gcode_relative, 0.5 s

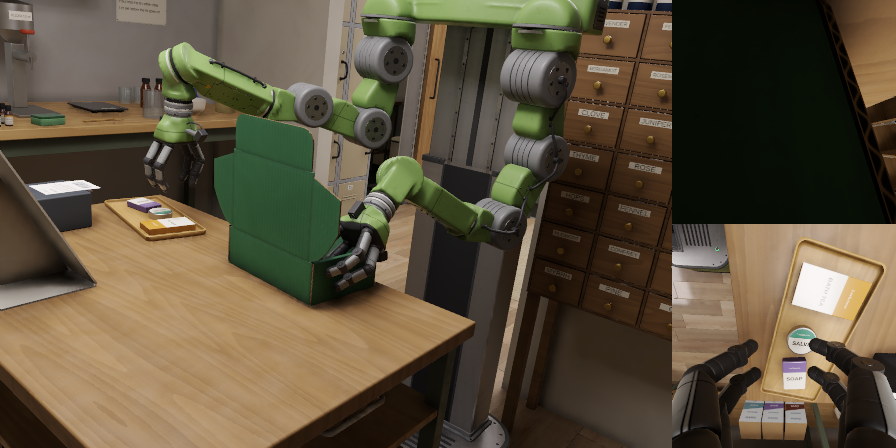R 546 -394 944, 0 -8 -100, 100 7 0, 56, tips 19 -36 147, 18 36 146, -18 36 147, -18 -36 147. L 601 122 904, 83 10 -55, -1 99 17, 4, tips 19 9 144, 18 -11 145, -18 -9 144, -18 11 145. Base. Camera 1310 694 1277, -74 -60 -30, -65 76 9

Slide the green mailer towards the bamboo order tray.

T1 G91 G1 X0.4 Y-1.0 Z-0.6 A0.2 B0.0 C0.0 S56.7
T2 G91 G1 X0.2 Y-1.0 Z0.0 A0.0 B0.0 C0.0 S0.0
M100 (base) 23.8 -81.5 0.2
